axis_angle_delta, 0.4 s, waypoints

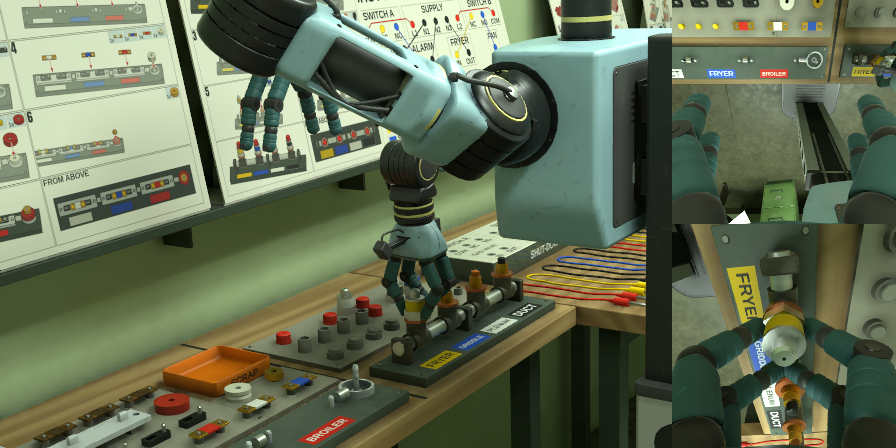R 354 -73 84, 0 -8 -100, 100 -7 0, 23, tips 19 -20 130, 19 20 131, -19 5 126, -19 -5 126. L 359 203 388, 0 0 -100, 0 -100 0, 112, tips 19 66 131, 19 -66 131, -19 -66 131, -19 66 131. Base. Camera -544 1279 597, 60 -77 -23, -79 -60 -5

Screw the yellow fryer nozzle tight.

right position: -0.8 0.4 0.1; rotation: 0.00 0.00 -1.00 32.3; gripper: 0.9; thumb: 0.0 2.4 -1.1; index: 0.0 -3.8 -2.1; middle: 0.0 -2.0 -1.2; ring: 0.0 2.0 -1.2
left position: 0.0 0.0 0.0
base: 0.0 0.0 0.0
